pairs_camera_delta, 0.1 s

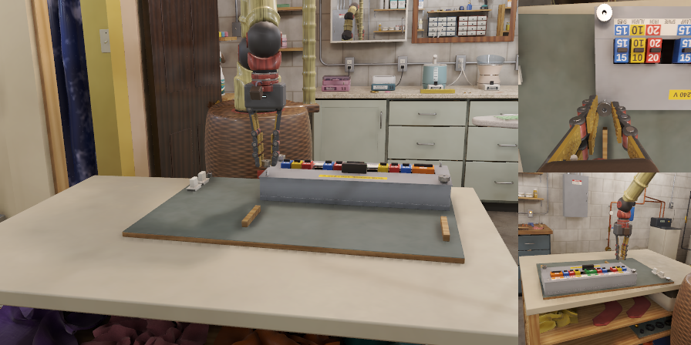R 19 -36 1310, 3 97 25, 98 3 -22, 22. Camera 410, -3 -97 -25

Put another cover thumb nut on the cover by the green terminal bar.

position x=+0 y=+7 z=+2 rotation rx=-0.1 ry=+0.0 rz=+0.0 grip=-6
